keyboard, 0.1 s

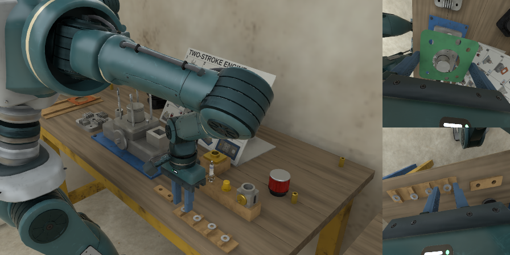R -22 577 696, -1 100 0, -69 -1 72, 31. L -244 369 1098, 3 100 4, 72 -5 69, 109. Base. Camera 619, 0 46 89, 100 0 0

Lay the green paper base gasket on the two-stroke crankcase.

L> d11 f4 s9 x9
